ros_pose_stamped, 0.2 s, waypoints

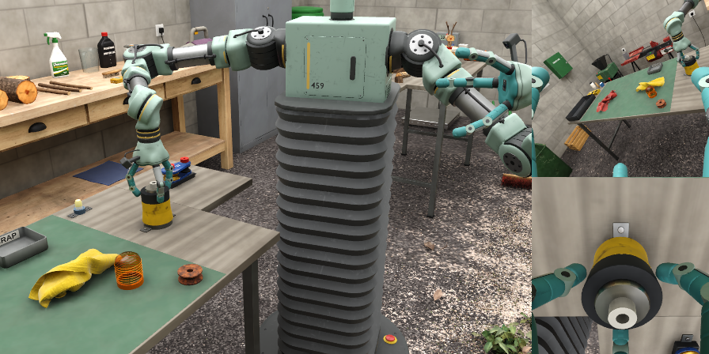R 359 -427 97, -2 -1 -100, -67 -74 2, 77, tips 0 -45 145, 40 24 146, -41 24 147. L 459 302 441, 28 -96 -7, -96 -28 -6, 142, tips 0 82 147, 71 -41 147, -71 -41 147. Base. Camera 1475 283 661, -87 -31 -38, -32 95 -2
right_pose: {position: {x: 0.3590, y: -0.4274, z: 0.0966}, orientation: {x: 0.932, y: -0.362, z: -0.007, w: 0.006}}
right_gripper: {position: 0.0774}
right_thumb: {thumb_x: 0.0000, thumb_y: -0.0454, thumb_z: 0.1455}
right_index: {index_x: 0.0403, index_y: 0.0243, index_z: 0.1465}
right_middle: {middle_x: -0.0411, middle_y: 0.0241, middle_z: 0.1466}
left_pose: {position: {x: 0.4594, y: 0.3019, z: 0.4405}, orientation: {x: 0.572, y: -0.455, z: 0.558, w: 0.393}}
left_gripper: {position: 0.1421}
left_thumb: {thumb_x: 0.0000, thumb_y: 0.0820, thumb_z: 0.1466}
left_index: {index_x: 0.0711, index_y: -0.0410, index_z: 0.1465}
left_middle: {middle_x: -0.0711, middle_y: -0.0410, middle_z: 0.1465}
base: {forward: 0.0000, left: 0.0000, turn_left: 0.000}

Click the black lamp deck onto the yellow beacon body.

right_pose: {position: {x: 0.3588, y: -0.4275, z: 0.0965}, orientation: {x: 0.932, y: -0.362, z: -0.007, w: 0.005}}
right_gripper: {position: 0.0836}
right_thumb: {thumb_x: 0.0000, thumb_y: -0.0494, thumb_z: 0.1465}
right_index: {index_x: 0.0437, index_y: 0.0256, index_z: 0.1464}
right_middle: {middle_x: -0.0437, middle_y: 0.0254, middle_z: 0.1465}
left_pose: {position: {x: 0.4591, y: 0.3019, z: 0.4406}, orientation: {x: 0.572, y: -0.455, z: 0.558, w: 0.393}}
base: {forward: -0.0001, left: 0.0000, turn_left: 0.000}
